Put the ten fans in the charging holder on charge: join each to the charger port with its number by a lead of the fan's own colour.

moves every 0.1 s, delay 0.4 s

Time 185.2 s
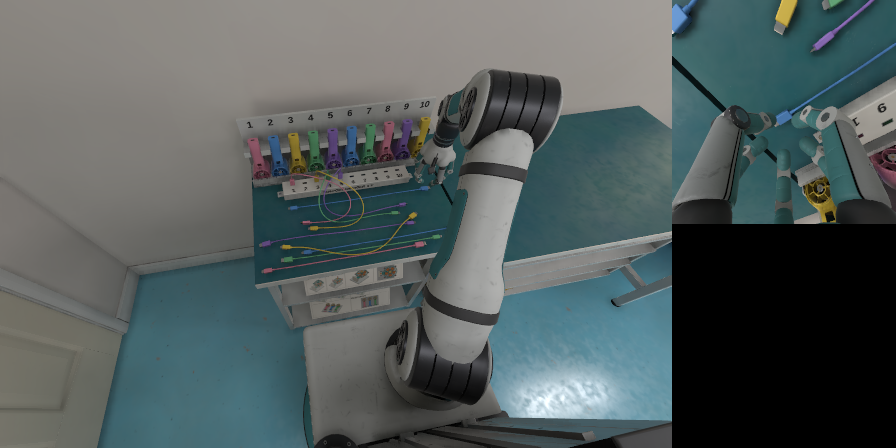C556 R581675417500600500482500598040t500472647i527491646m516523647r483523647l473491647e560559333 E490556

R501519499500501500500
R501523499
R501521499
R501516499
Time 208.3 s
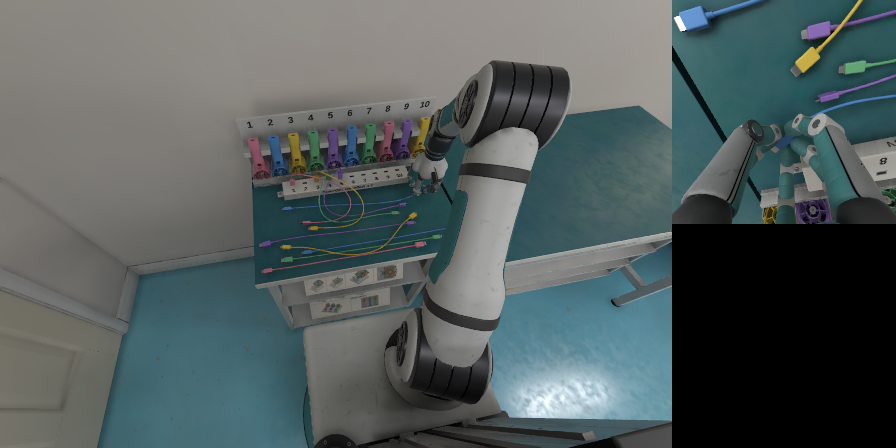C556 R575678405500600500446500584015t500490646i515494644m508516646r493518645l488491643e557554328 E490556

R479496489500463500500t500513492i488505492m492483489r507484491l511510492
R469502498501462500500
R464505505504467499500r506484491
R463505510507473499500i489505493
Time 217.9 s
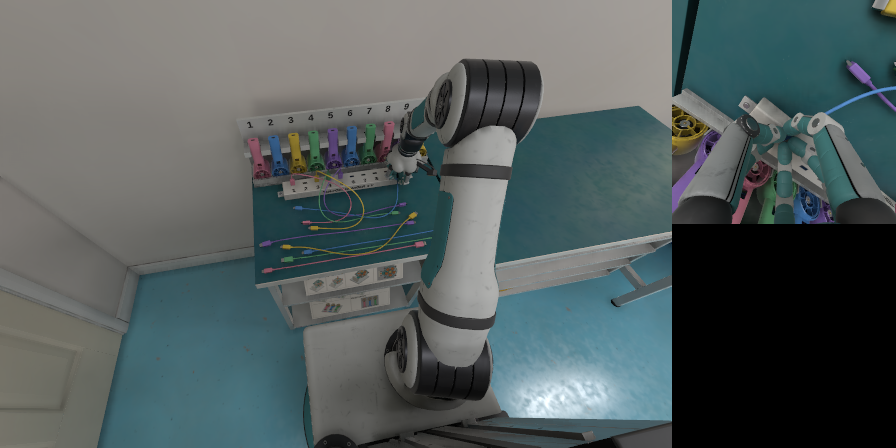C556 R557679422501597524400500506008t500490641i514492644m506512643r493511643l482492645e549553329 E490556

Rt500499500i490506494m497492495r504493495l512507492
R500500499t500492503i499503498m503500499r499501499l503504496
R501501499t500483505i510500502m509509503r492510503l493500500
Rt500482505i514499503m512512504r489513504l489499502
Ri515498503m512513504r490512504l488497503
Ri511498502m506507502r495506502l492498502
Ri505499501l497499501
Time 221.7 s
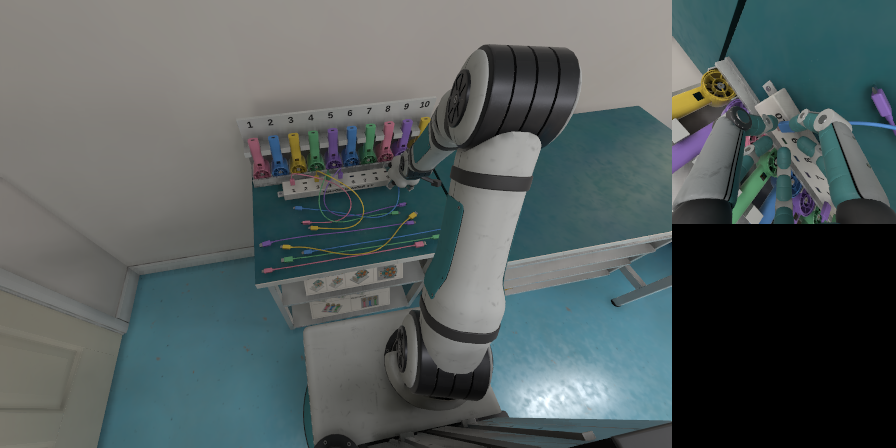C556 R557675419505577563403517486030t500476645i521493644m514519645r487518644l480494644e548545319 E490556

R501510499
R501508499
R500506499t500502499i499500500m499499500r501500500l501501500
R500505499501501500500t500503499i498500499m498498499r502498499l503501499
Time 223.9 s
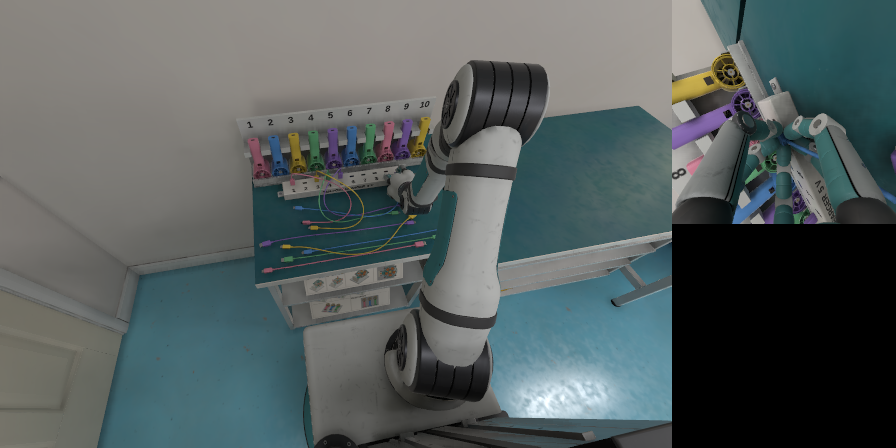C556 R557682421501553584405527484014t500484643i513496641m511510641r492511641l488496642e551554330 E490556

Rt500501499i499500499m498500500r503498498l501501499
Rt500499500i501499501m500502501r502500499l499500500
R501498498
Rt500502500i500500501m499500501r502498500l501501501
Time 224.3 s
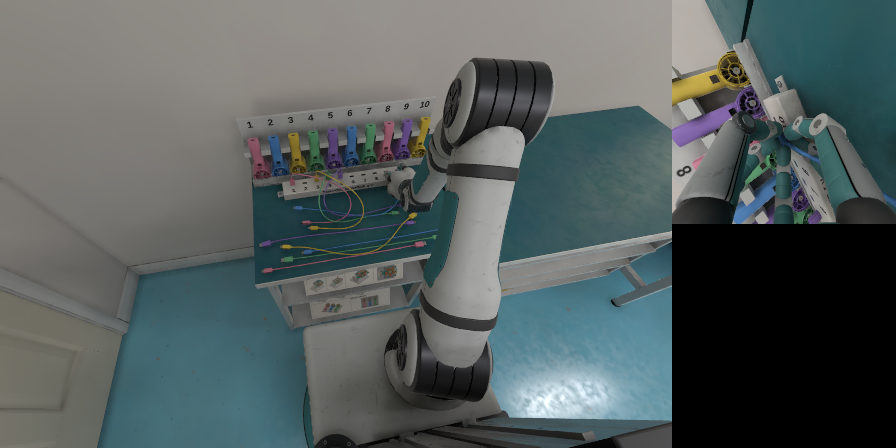C556 R557679422501553585405527484013t500484643i513496641m508511641r491511642l488495642e551552328 E490556

Ri499500500m499499500r500498500l501501500
Rm499498500
Rt500503499i497501499m499497498r501497498l502501499
R500499499499500500500
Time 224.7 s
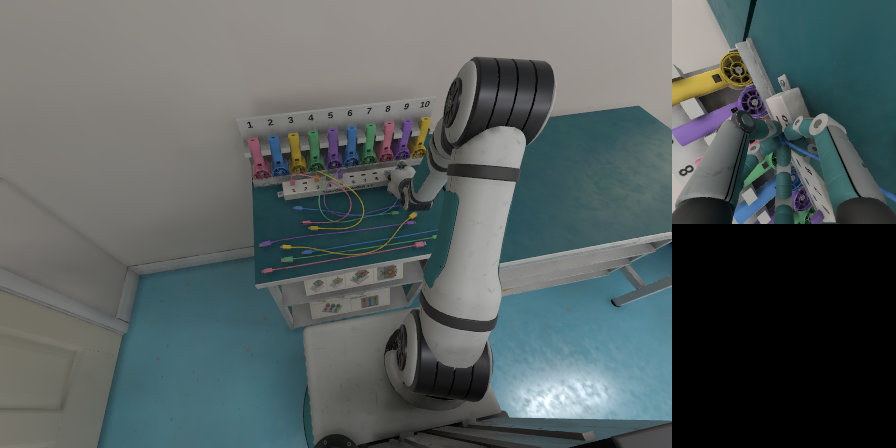C556 R557678422501553585405527484015t500482644i513496642m508512642r492511642l487495642e551552328 E490556

R501496496492500497500m499497499r502496499l502502500
R502492493483499494500
R502489492477498494500t500504499m499496499r502496498l503502499
R502490492474497495500t500505498i495501498m498494497r503494496l505502497
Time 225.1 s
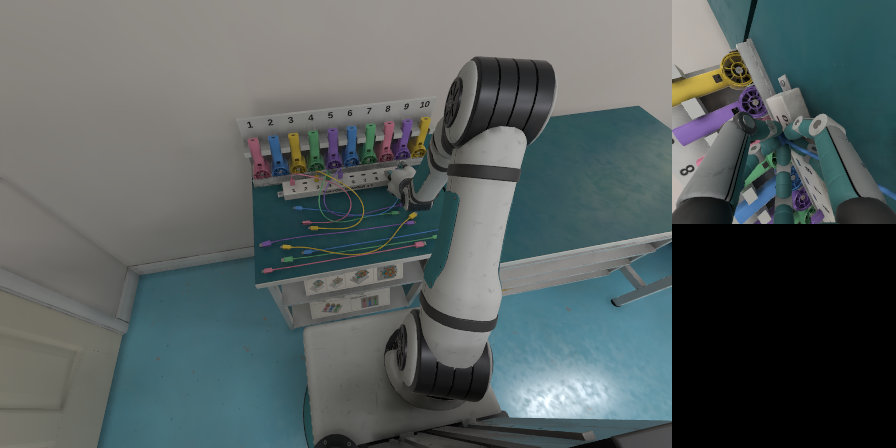C556 R557678422501553585405527484014t500483644i513496642m508512643r491511642l487495642e551552327 E490556

R504492494479498496500t500506497i494502497m497493496r504493495l506503496
R503496497487499497500
R498498499491499500500t500505498i497501499m497498499r502497499l503501498
R498498499492499501500t500504498i498500500m498498499r502498499l503501499
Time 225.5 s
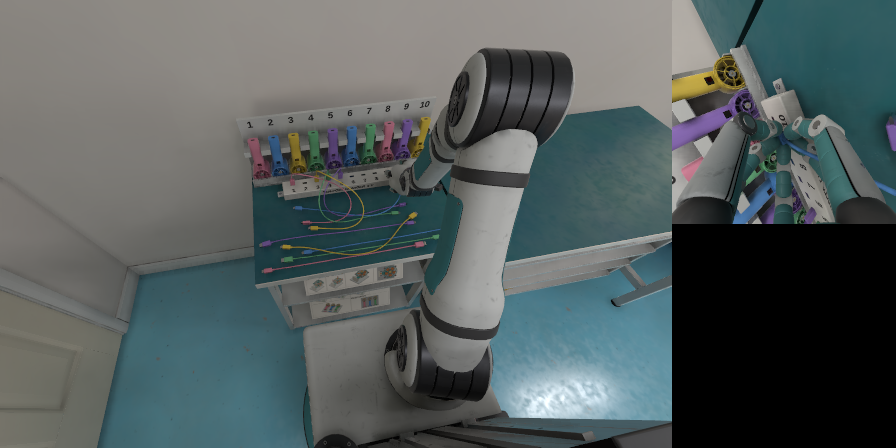C556 R558676419504570571407528477013t500483644i513496642m508511643r492511643l488496643e549546321 E490556

R501498499493499500500
R502499499493499499500
R501499499492499499500
R501499499492499500500
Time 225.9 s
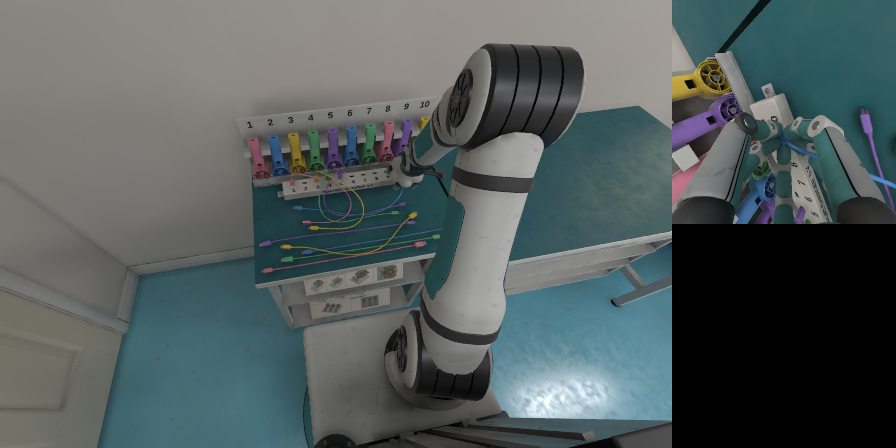C556 R558675417506585553409526469012t500484645i512496642m508510643r492511643l488496643e548544318 E490556

R501499500490499500500
R501500502481497501500
R501501503474496502500
R501502503476496503500t500505497i496501497m497496497r503495497l505502497
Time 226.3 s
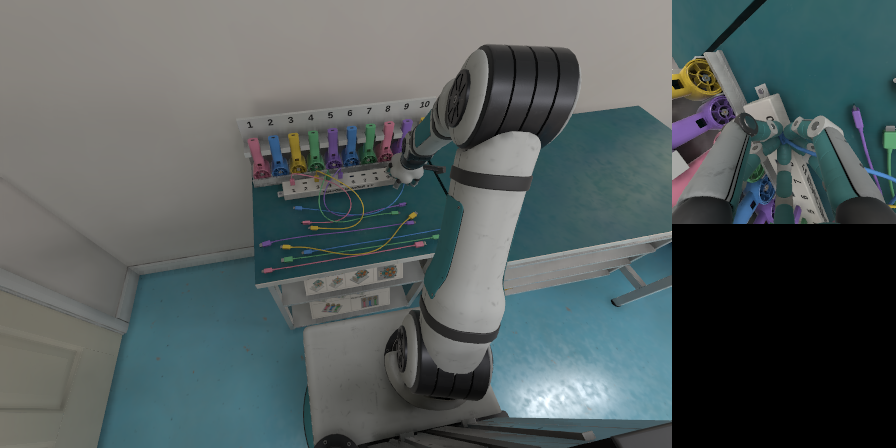C556 R558675417505590543409522464013t500484645i512497643m508511643r492511643l488496643e548545319 E490556

R500501502482496503500t500506497i495501497m496495497r504494497l506502497
R499499505490497502500i496501498m497496497r503495497l505502497
R499499508t500504498i498500499m498497498r502497498l503501498
R498499509i497500499r502496498
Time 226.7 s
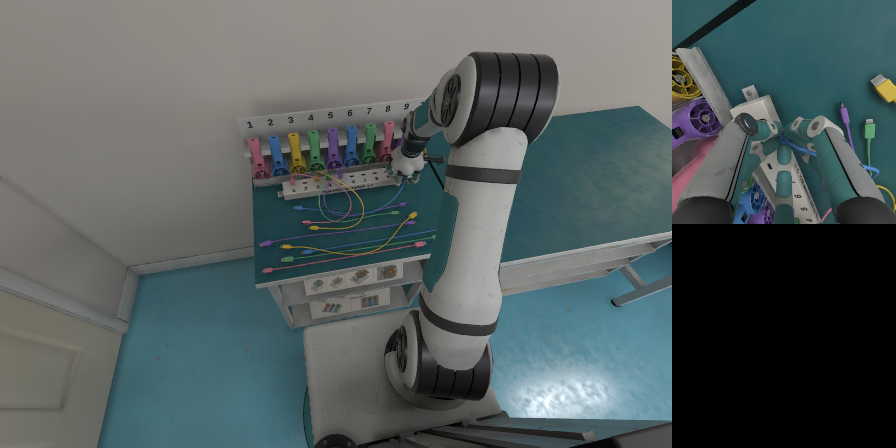C556 R558676417503598517411510456013t500484645i512497643m508511643r492511643l488496643e549550326 E490556

R498499509
R499500507t500505498
R500500504
R500499502
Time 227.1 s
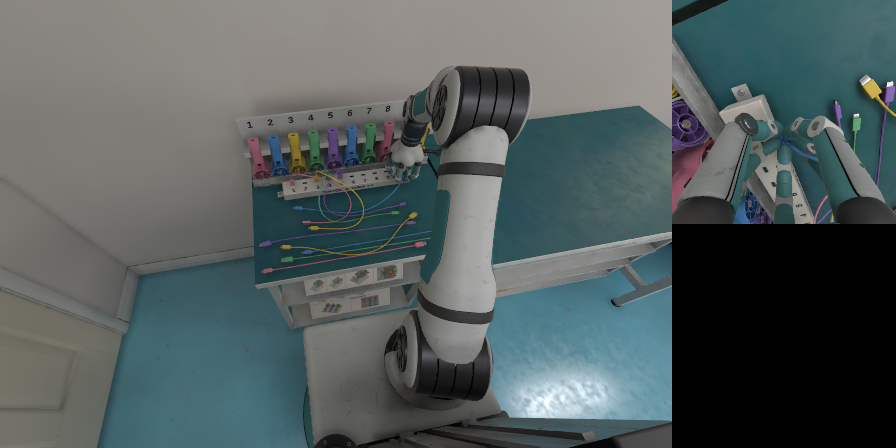C556 R558676419500600500413500452012t500484645i512497642m508511643r492511643l489496643e550557333 E490556

Rm498497499l504501498
R500498498
R501497496
hold
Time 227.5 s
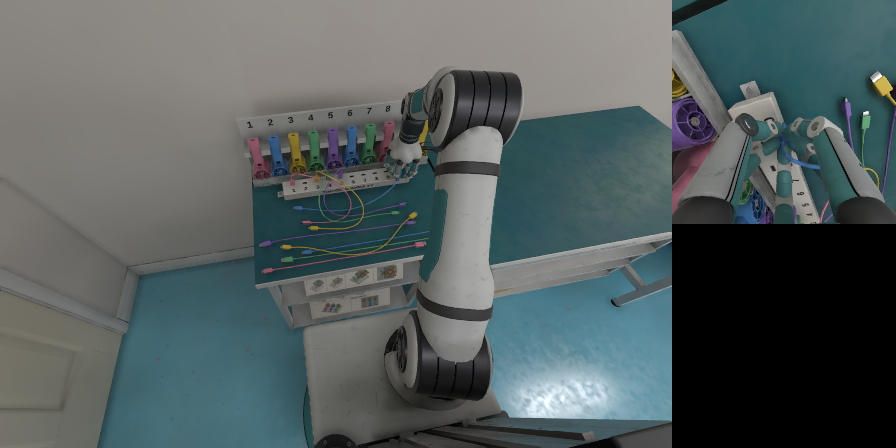C556 R557676422500600500412500452012t500484645i511497642m507510642r492511644l488496643e549559335 E490556

hold
hold
R500484499t500509495i492502496m495493495r506491494l509503495
R500467498t500512493i488503493m492489492r509488491l513504492
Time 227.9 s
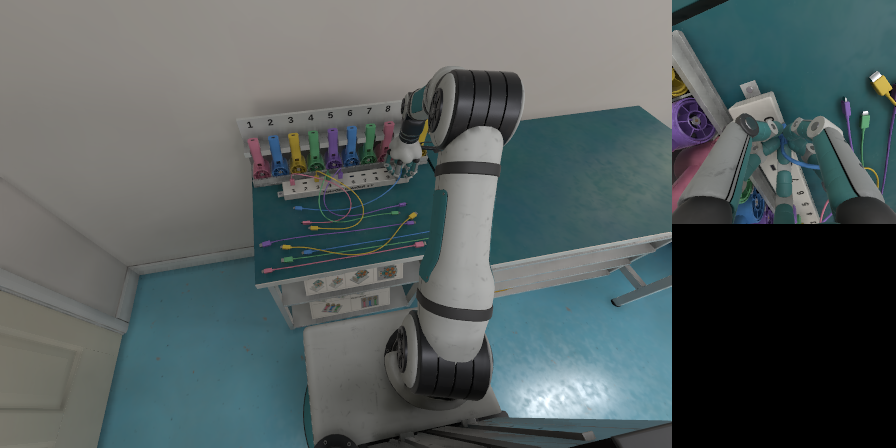C556 R557676421500600500412500452012t500484645i511497642m507510643r492511644l489496643e549559335 E490556

R497452498t500513493i486504492m491488491r510486490l514505491
R491445498499500500500t500512494i488503493m492489492r508487491l513504492
R473451500t500513493i487504492m491488491r509486490l514505491
R455465501t500515491i484505489m490486489r511484487l517505488
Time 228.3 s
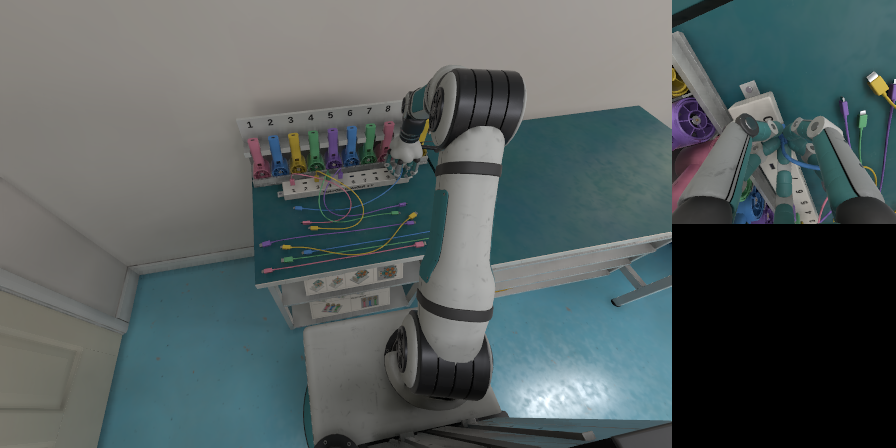C556 R557673421500600500412500452011t500485645i511497642m507510643r492511644l489496643e549558333 E490556

R443480502t500517489i482505487m488484486r513482485l520506486
R439493503t500512493i488503493m492489492r509487491l514504492
R442510504
R449525504
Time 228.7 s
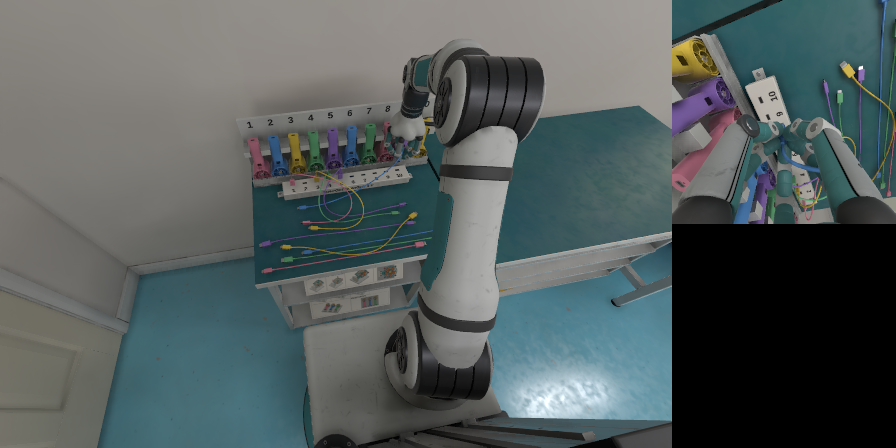C556 R551652421500600500412500452010t500485645i510497642m507509643r493511644l489497643e546551327 E490556

R468542504t500514492i485504490m490487490r510484488l516505489
R487553504t500513492i487504491m491488490r509486489l515505490
R498547502t500515491i484505489m490486489r511484487l517505488
R501532501t500517489i482505486m488484486r512482484l520506485
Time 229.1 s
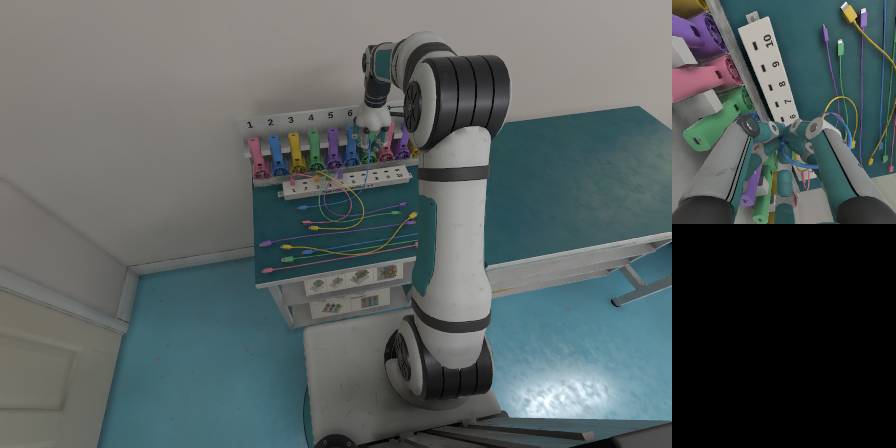C556 R526649423500600500412500452010t500485645i510497643m507509643r493511644l490497643e537552328 E490556

R501515499t500518488i481506485m487483485r513481483l521506484
Rt500513493i488504492m492489491r509486490l514504491
R501499499t500512493m492489492r508487491
hold
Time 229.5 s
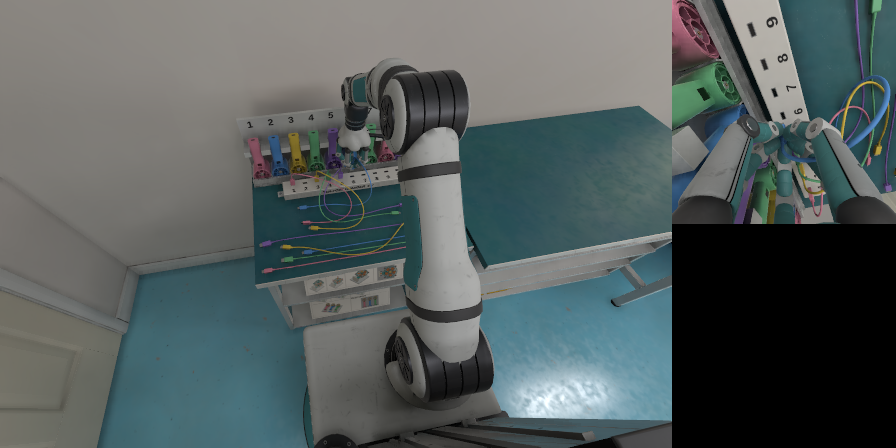C556 R517669424500600499412500452009t500485645i510497643m507509643r493511644l490497643e532560335 E490556

hold
hold
hold
R502499500
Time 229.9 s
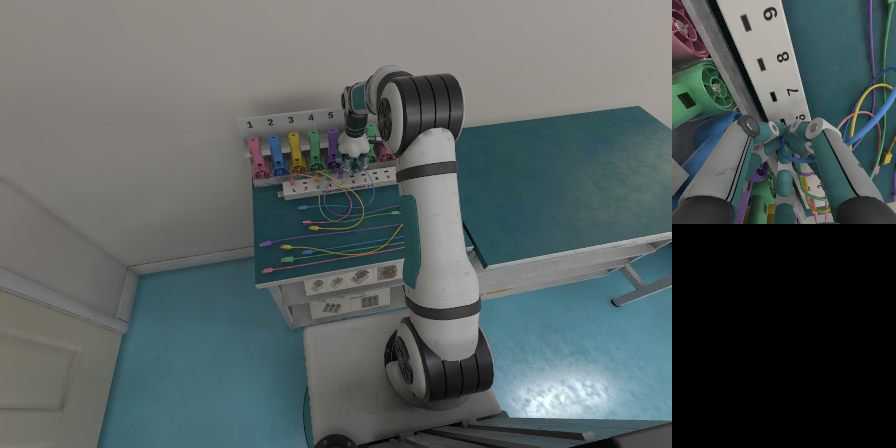C556 R517673425500600500412500452009t500485645i510497642m507509643r493511644l490497643e532561336 E490556

hold
hold
hold
R501500499
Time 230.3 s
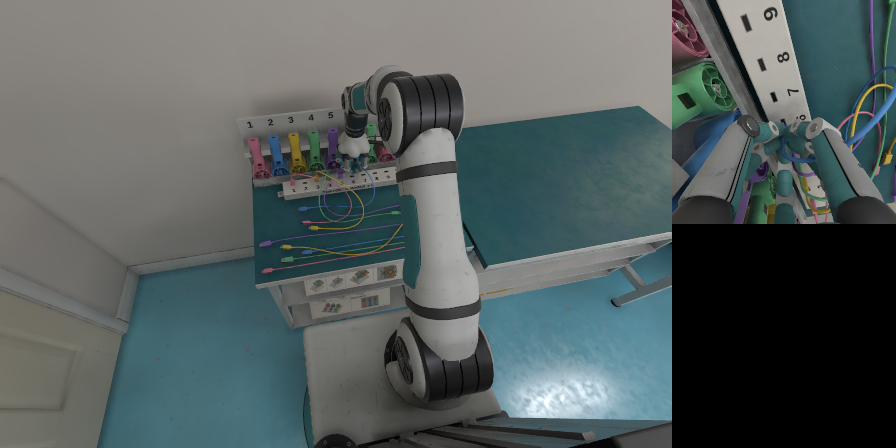C556 R517673425500600500412500452010t500485645i510497642m507509643r493511644l490497643e532561336 E490556

R501503499501501500500
R501506499
R501506499
R501506499t500514492i486504491m491488490r510485489l515505490
R501507499t500515491i484505489m489486488r511483487l518506488
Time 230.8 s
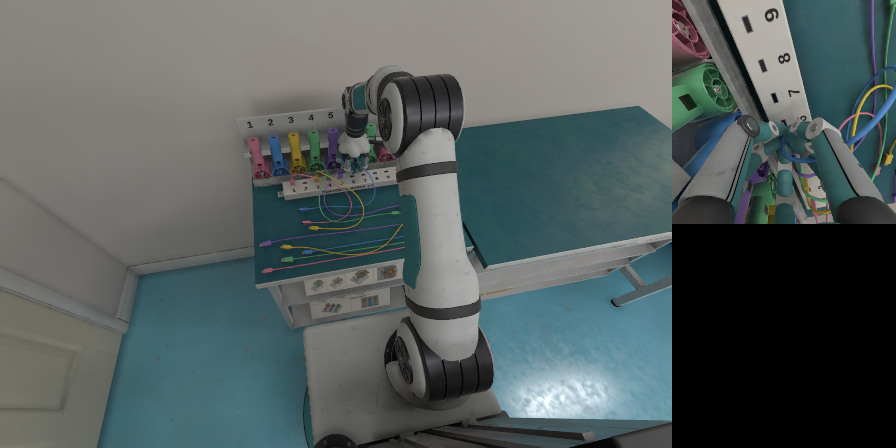C556 R517674425500600500412500452010t500485645i510497642m507509643r493511644l490497643e532562336 E490556

R501507499t500517489i482505487m488484486r513481485l520506485
R500507499t500518488i480506485m487483485r513480483l521507484
R500508499i481506486
hold
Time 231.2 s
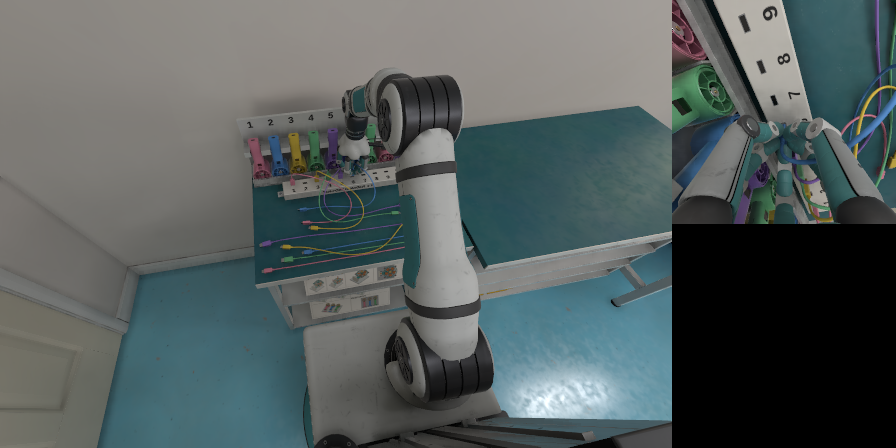C556 R517675425500600501412500452009t500486645i510497642m507509643r493511644l490497643e532562337 E490556

R501506499
hold
R501507499
R501508500
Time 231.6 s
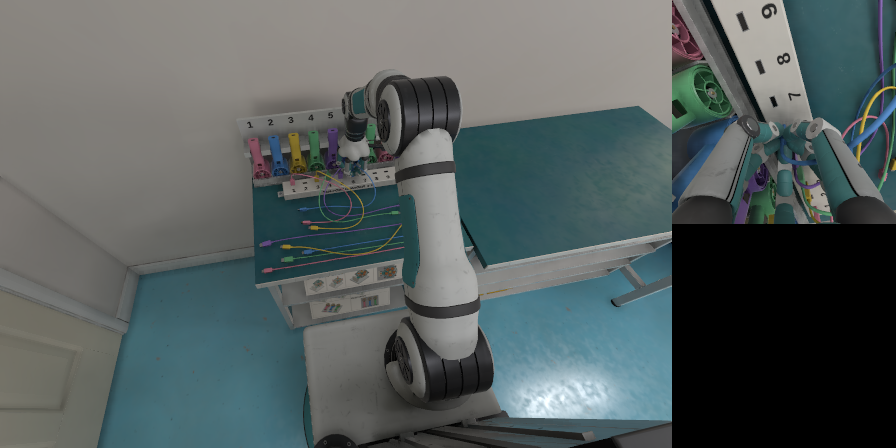C556 R517677425500600500412500452009t500486645i510498642m506509642r493511644l490497643e532563338 E490556

hold
R501509499
hold
hold
R501508500
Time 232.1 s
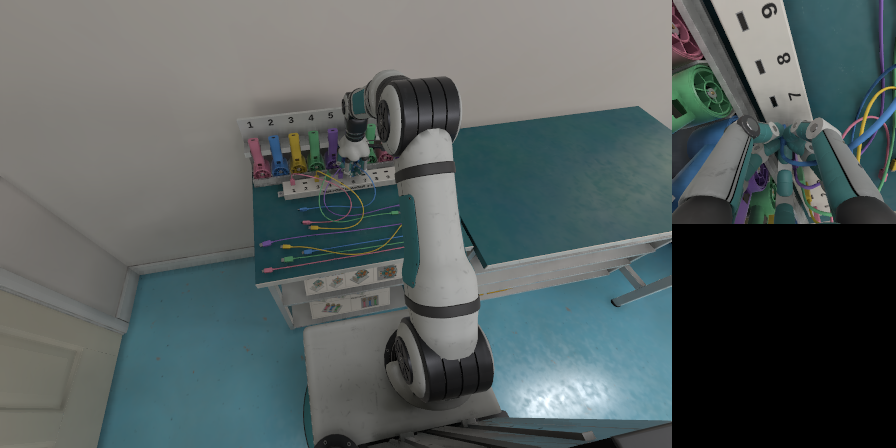C556 R517677426500600501412500452009t500486645i510498642m506509642r493511644l490497643e532563338 E490556

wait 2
R501504499t500518489i480505486m487482485r513479483l522506484
R501501499
R501500500t500512493i487503491m491488491r509485489l515504490
Rt500500498i501499500m500500499r500497498l500499499
Rt500492501i511496504m506508503r494506502l490496503
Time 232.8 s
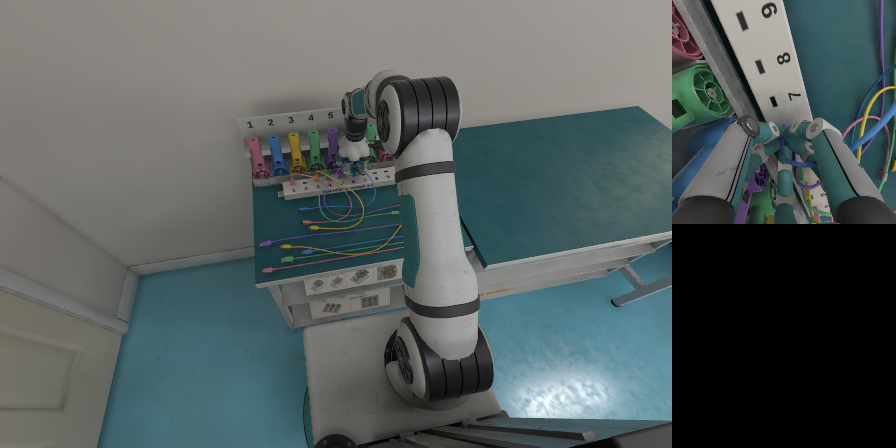C556 R517677426500600501412500452009t500486644i510498642m506509643r494511644l490498643e532563339 E490556

Rt500491502i512495505m507510504r493507503l488496504
R501500499500500500500t500491503i511496504m507510504r493508503l488496504
R501498499t500497501i505498502m503505502r496504502l495498502
Rm501501500r499501500
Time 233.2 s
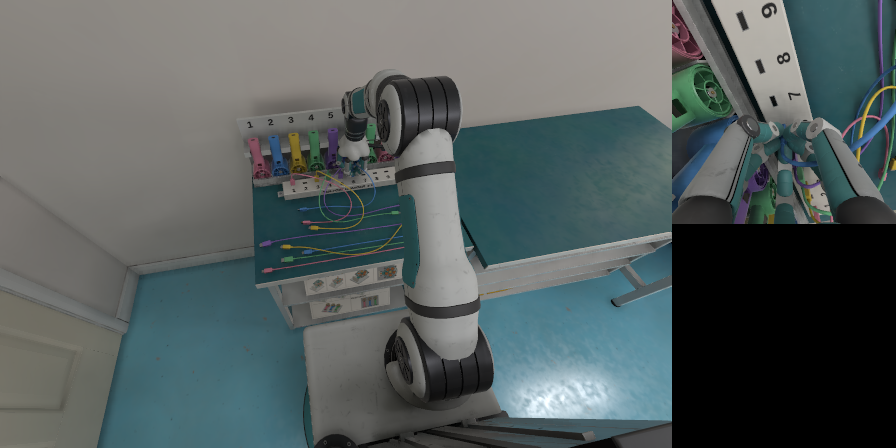C556 R517676425500600500412500452010t500485645i510497642m507509643r493512644l489497643e532563338 E490556

R501498499l501500500
R501496499t500501500
R501492499t500499500i501499500m501501500r499502500l499500500
R501485499t500495500i505498500m503504500r497505500l495498500
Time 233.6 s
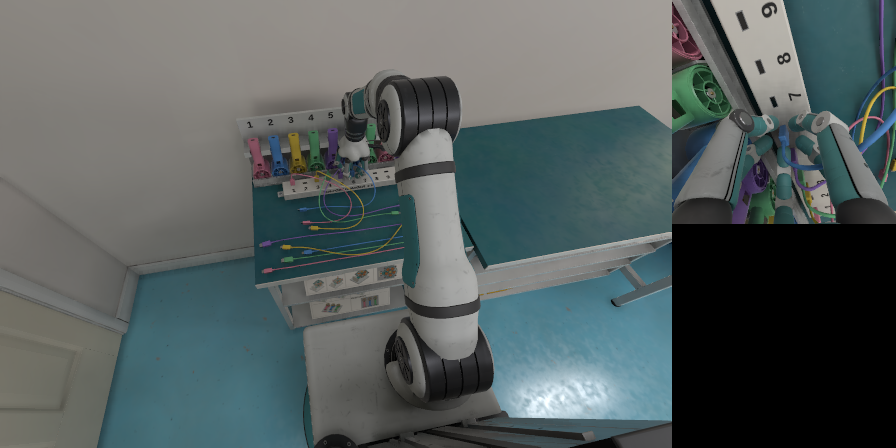C556 R517677425500600500412500452031t500476647i522493647m514519647r486519647l477493647e532563337 E490556

R501477499
R501470498r498503500
R501465497m501502500
R502458495
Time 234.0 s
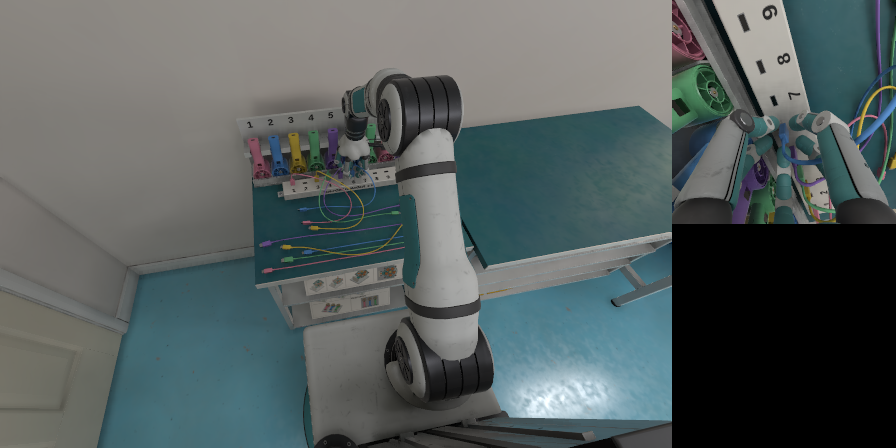C556 R517675425500600500412500452030t500477647i522493647m514519646r486519646l478493647e532562337 E490556

R502453493
R502458493
R502469493
R502484496
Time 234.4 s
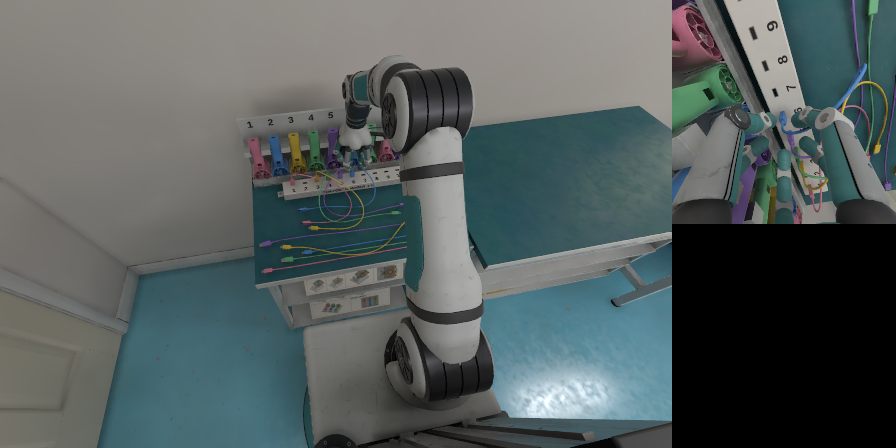C556 R517663424500600501412500452040t500472647i527491647m517522646r483523646l473491647e533557332 E490556

R501495498
hold
hold
R501499499
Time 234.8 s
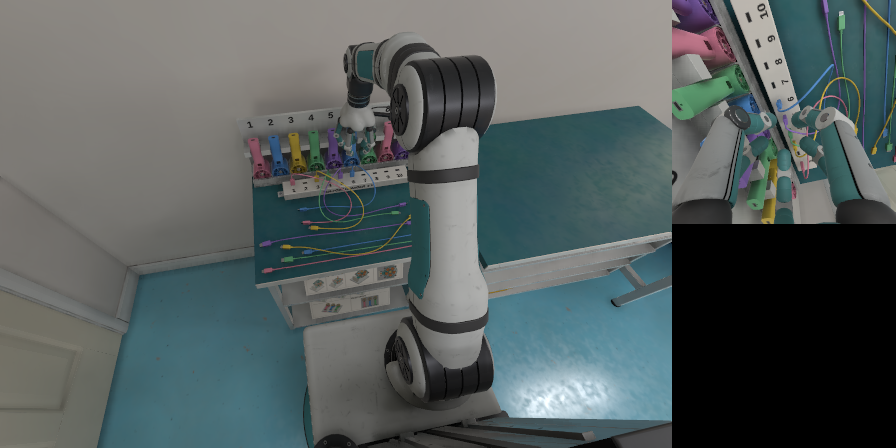C556 R518646422500600501412500452040t500472647i527491647m517523646r483523646l473491647e534551326 E490556

hold
R504499497500504499500
R509500493501512496500
R516500488502522493500
R521500483504530491500
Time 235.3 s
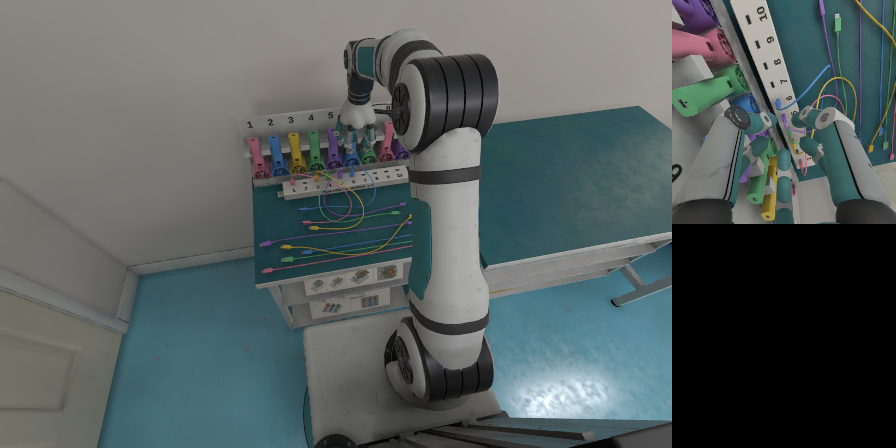C556 R518644421500600500412500452040t500472647i527491647m517523646r483523646l473491647e534550325 E490556

R524500481506534490500
R524500479507535490500
R525501480509535490500
R525501480510535490500
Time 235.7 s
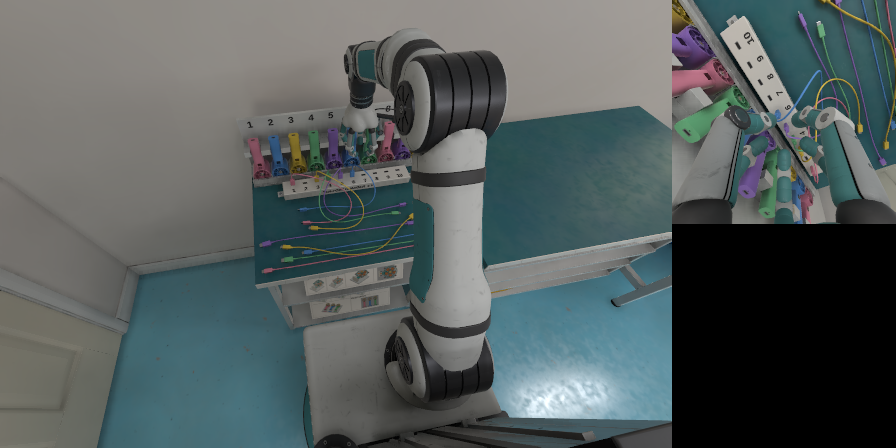C556 R523645418508600501403508475040t500472647i527491647m517523646r483523646l473491647e534548323 E490556

R525501480512534491500
R526500479514534491500
R527500479516533492500
R526501479517533493500
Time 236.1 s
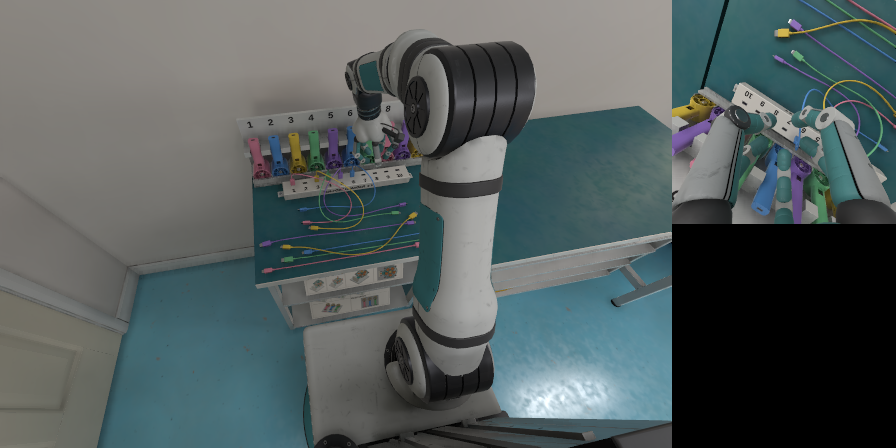C556 R534645409524597505407522529040t500472647i527491647m517523646r483523646l473491647e535543316 E490556

R526502478518533495500
R527503478520532495500
R527509479520530495500
R526519479520527496500
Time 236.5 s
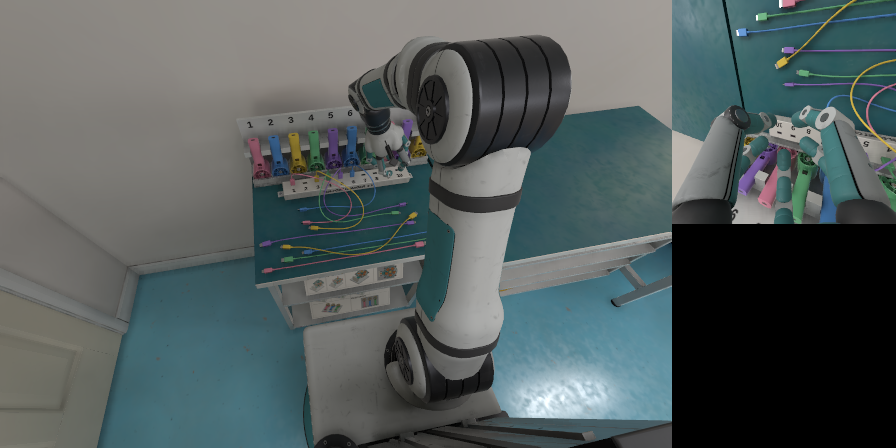C556 R545646401540591510437519575040t500472647i527491647m517523646r483523646l473491647e536539308 E490556

R523531482516521498500
R517543486510513499500
R511550491505507500500
R507552494
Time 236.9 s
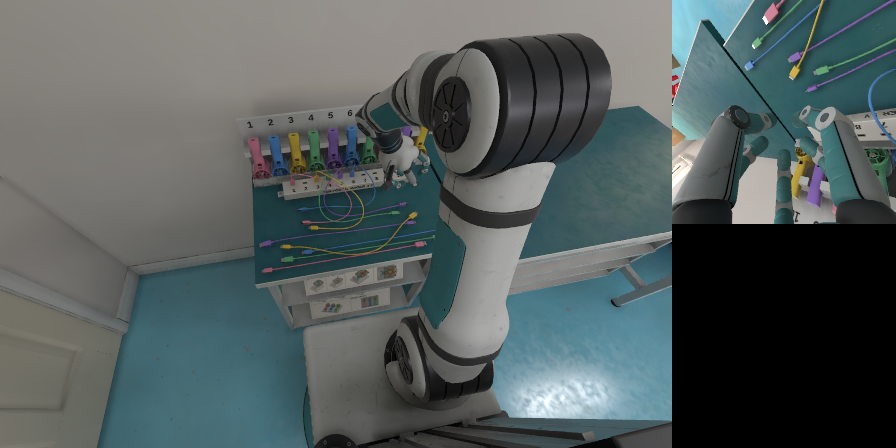C556 R557649392552584514479496598040t500472647i527491647m517523646r483523646l473491647e538536302 E490556

R505544496
R502529497
R501516498501500501500
R501510499
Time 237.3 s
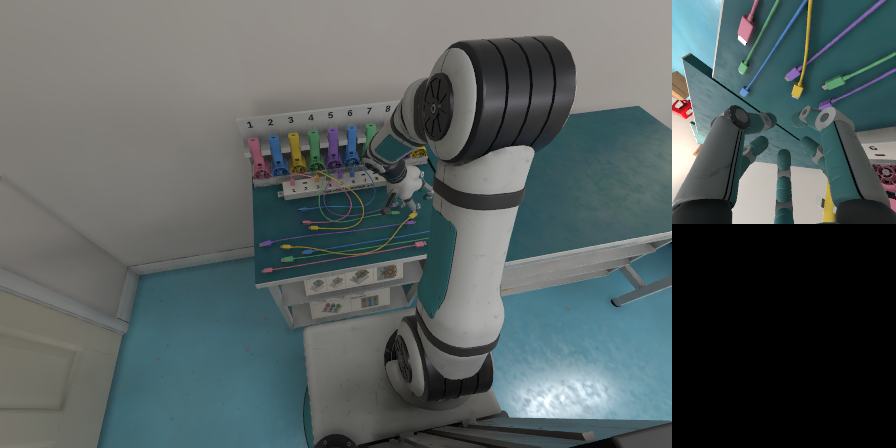C556 R564669387555582516497483598040t500472647i527491647m517523646r483523646l473491647e538539309 E490556

R501506499
R500503500
R502501500
R504500501
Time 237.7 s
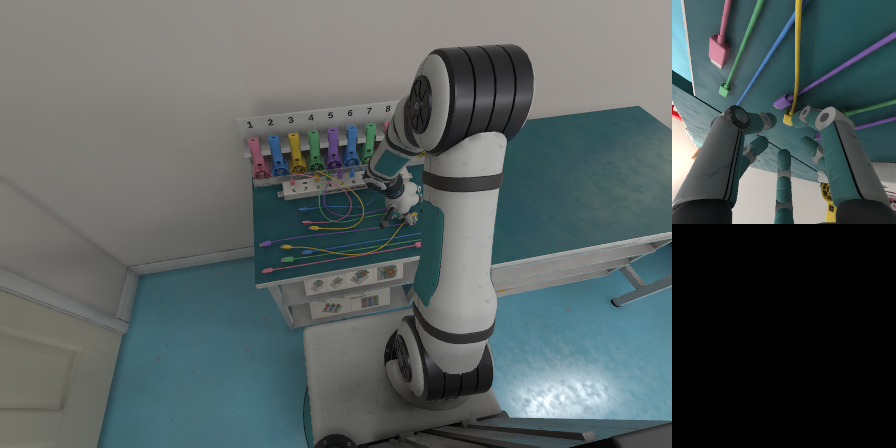C556 R565681386555582516497483598040t500472647i527491647m517523646r483523646l473491647e537545319 E490556

R507500502
R509500504
R510500505
R510499506
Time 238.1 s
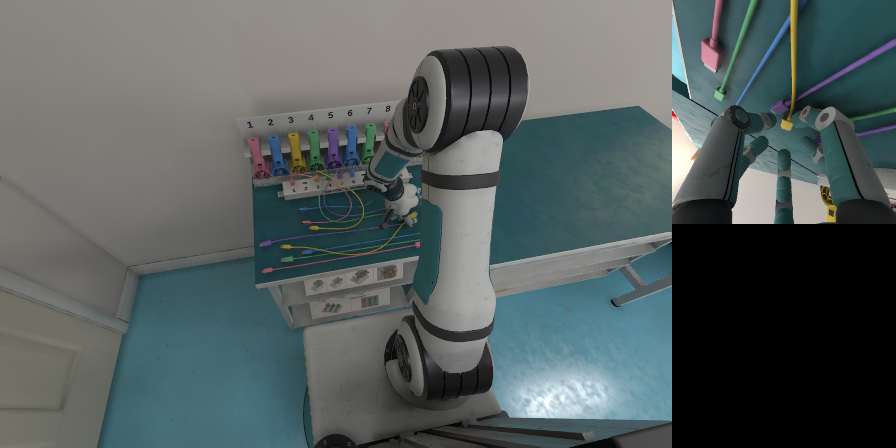C556 R565683386555582516497483598040t500472647i527491647m517523646r483523646l473491647e537546320 E490556

R509499505
R506499504
R504499502
R502498500
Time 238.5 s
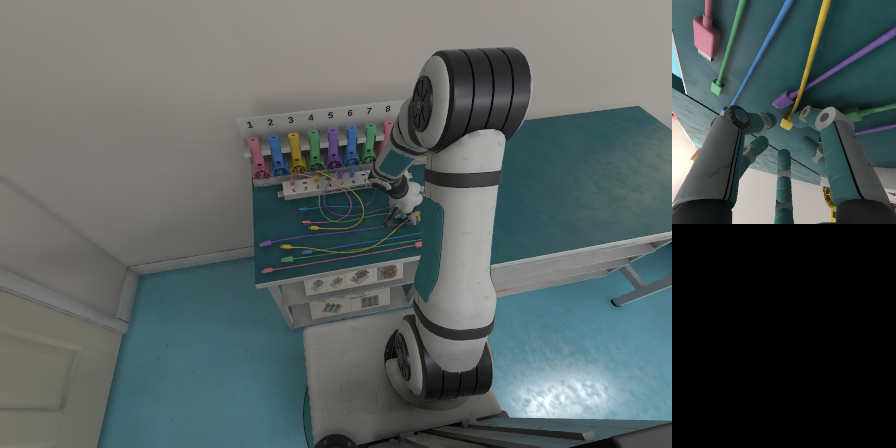C556 R569683388555582516497483598040t500472647i527491647m517523646r483523646l473491647e539547321 E490556

R501494499
R500490499
R501489499498498501500
R501493500493496502500
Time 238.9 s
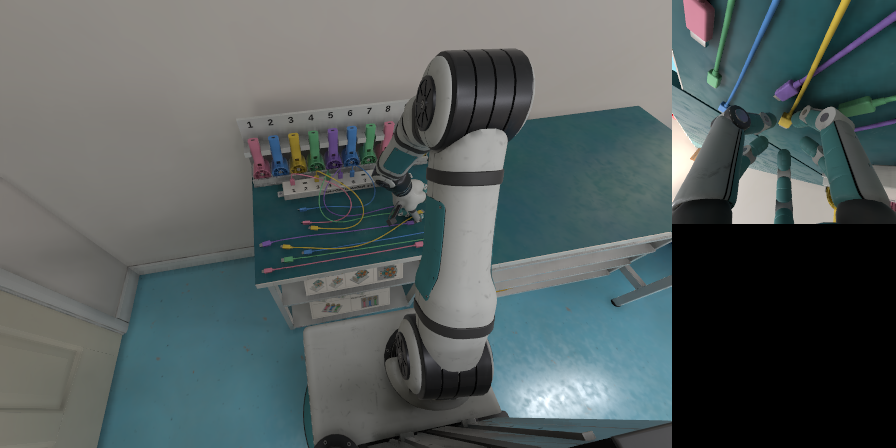C556 R571683390555582516497483598040t500472647i527491647m517523646r483523646l473491647e540547322 E490556

R502495501489494505500
R502496501486490509500
R502495501485488512500
R503495501486487513500
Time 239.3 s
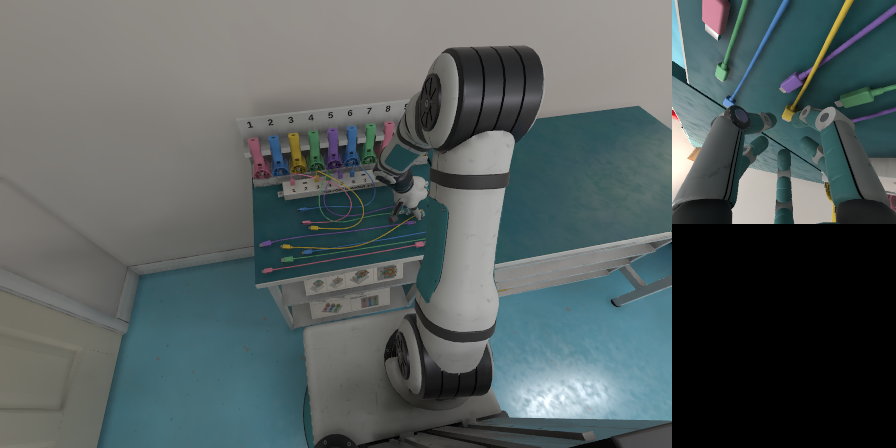C556 R571679390554583515495485599040t500472647i527491647m517523646r483523646l473491647e540545320 E490556

R503495500488486515500
R503495500490485516500
R503495500493484517500
R503495500496483519500
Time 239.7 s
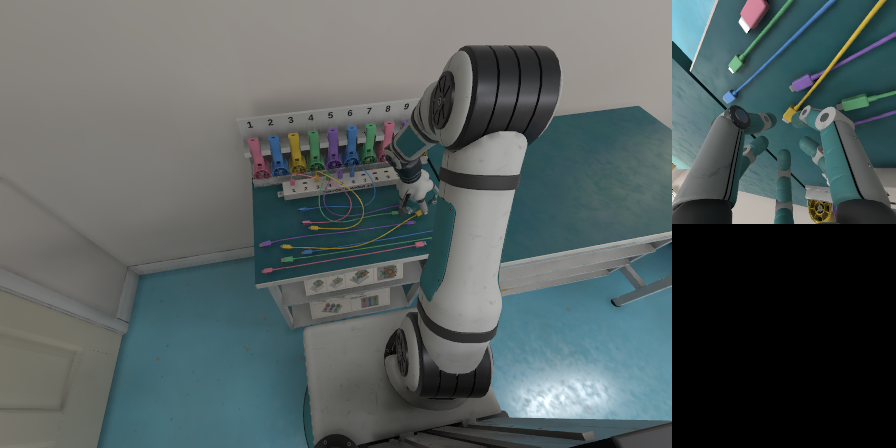C556 R571678390540592504481504598040t500472647i527491647m517523646r483523646l473491647e544545319 E490556

R502496500499486515500
R501497500500493507500
hold
hold
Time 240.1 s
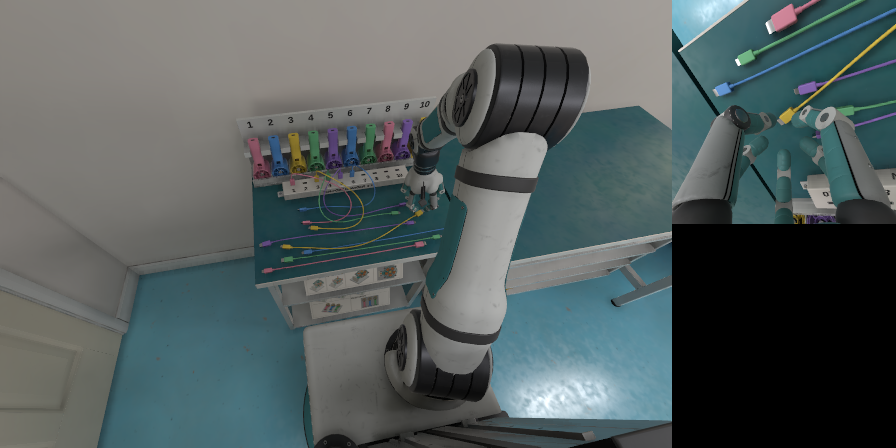C556 R571676390516599498457509590040t500472647i527491647m517523646r483523646l473491647e550544318 E490556

hold
hold
hold
R500500499
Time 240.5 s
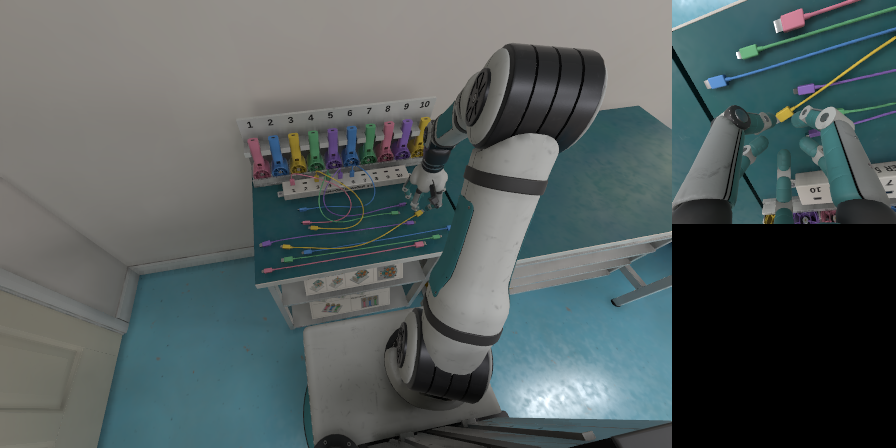C556 R571675391506600499448505585040t500472647i527491647m517523646r483523646l473491647e553544317 E490556

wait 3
R501498499501497504500
R501497499501494507500
R501498499501496505500
hold
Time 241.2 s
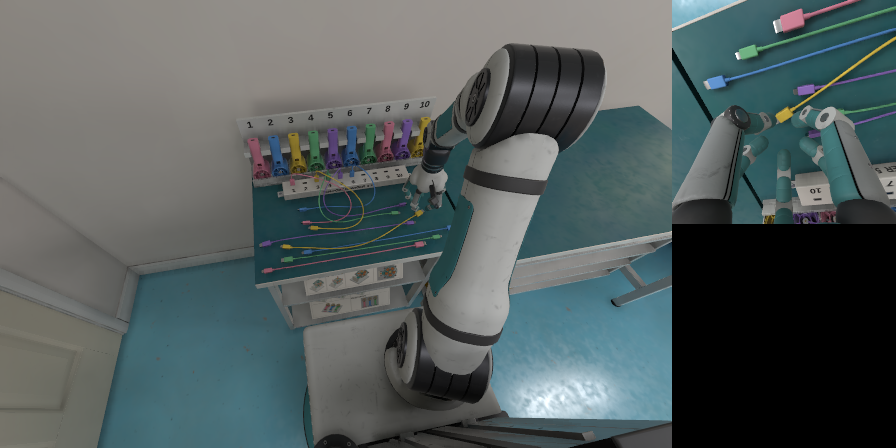C556 R571676391506600499448505585040t500472647i527491647m517523646r483523646l473491647e553544317 E490556

hold
hold
R502509497500502500500
R503519496500504500500
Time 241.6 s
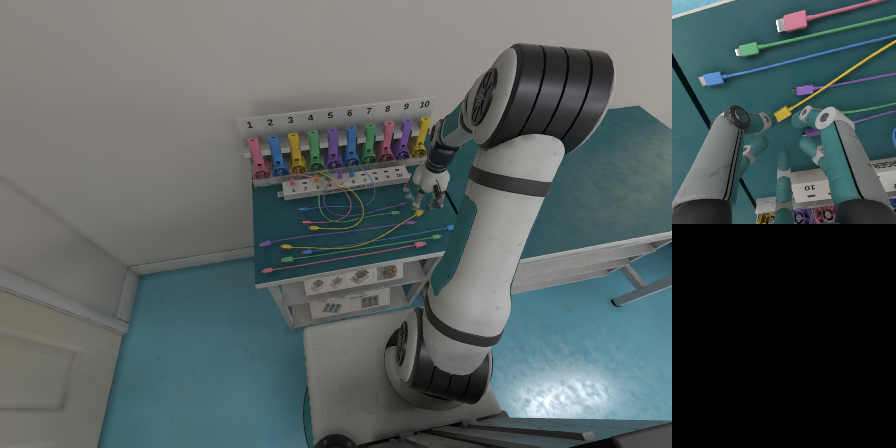C556 R571675391500600500443500582040t500472647i527491647m517523646r483523646l473491647e554544317 E490556

R503523496
R501521497500502500500
R500516498
R500510499t500502500i497501499m499499500r501499500l502501499
R500505499t500505500i494502499m497496500r503496500l505502499
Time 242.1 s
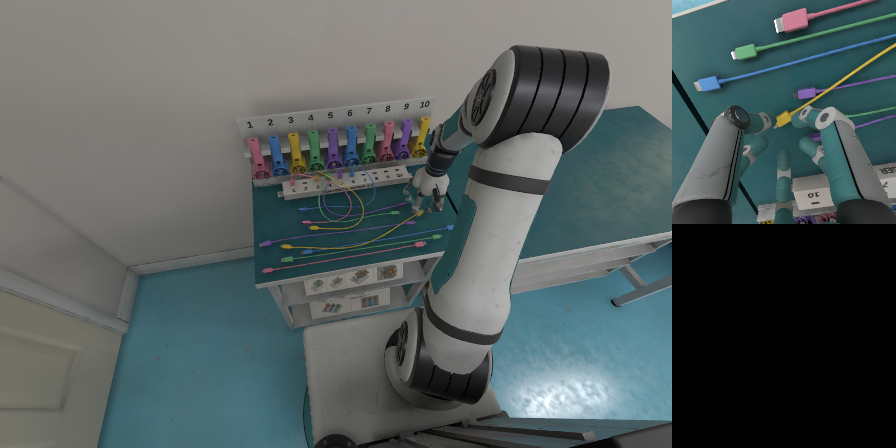C556 R572679390500600500446500584040t500472647i527491647m517523646r483523646l473491647e555546319 E490556

R500503499t500505500i495502500l505502500
Rt500505500i495502500m497496500r503496500l499500500
Rt500505500i495502500m497496500r503496500
Rt500505500m497496500r503496500
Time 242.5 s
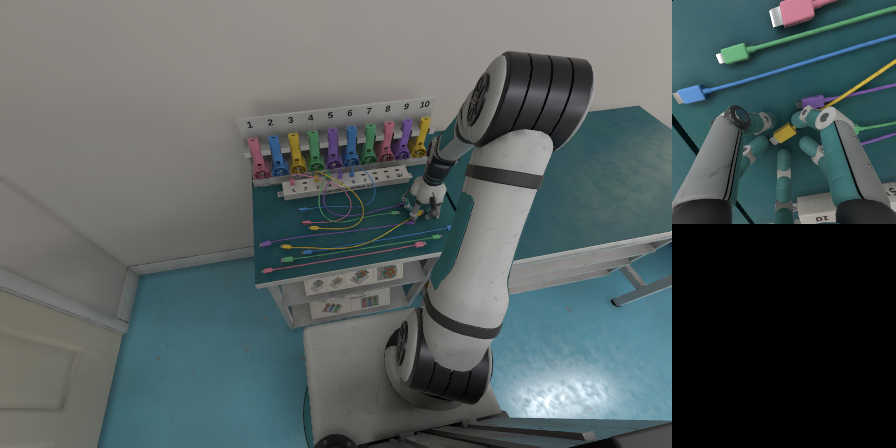C556 R572687389500600500447500585040t500472647i527491647m517523646r483523646l473491647e556549323 E490556

Rt500505500i495502500m497496500r503496500
Rt500505500i495502500m497496500r503496500
Rt500505500i499501500m501500500r501500500
Rt500505500m501501500r500501500
